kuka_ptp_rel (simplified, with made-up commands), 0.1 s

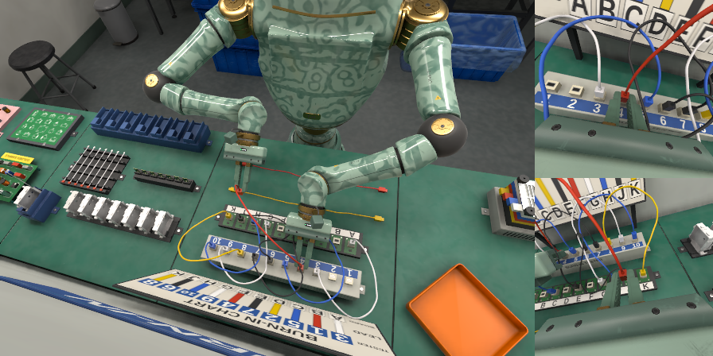R joints 74 43 -94 132 44 -106 126, 483 -143 141, 81 1 -58, 1 -100 -1, 13. L joints 86 17 -110 86 41 -74 121, 635 65 87, 82 0 -58, 0 -100 0, 13. Torso joints 344. Base. Camera 812 88 818, -47 -21 -86, -26 96 -9

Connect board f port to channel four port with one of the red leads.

R: PTP_REL {A1 -0.08, A2 0.08, A3 0.02, A4 0.43, A5 0.05, A6 -0.48, A7 0.29}
R: GRIP(0.0)
L: PTP_REL {A1 0.40, A2 0.53, A3 0.54, A4 1.78, A5 -0.75, A6 -2.00, A7 1.10}
L: GRIP(0.0)
